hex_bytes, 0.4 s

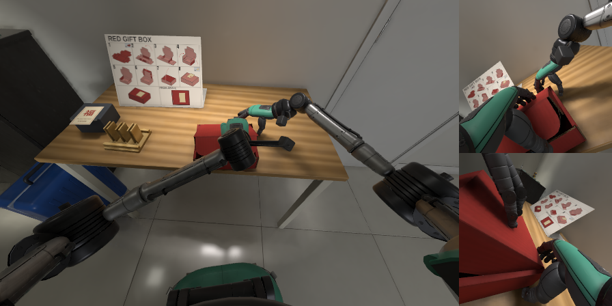R 84 441 487, -27 96 5, -82 -26 52, 68, tips 15 6 124, 21 88 125, 4 88 125, -12 89 122, -28 91 109. L 44 376 353, 7 95 31, 3 31 -95, 96, tips 15 9 124, 22 -101 125, 4 -101 125, -13 -101 122, -27 -96 106. Base. Camera 1246, 2 77 63, 100 -2 0

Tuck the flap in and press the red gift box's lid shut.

8047FD7FF8008008004C48008008008008008008008008008008008008008008007EE7438DA6A28017EB25E7F37E28057F47FB7FB800800800800800800800800800800800800
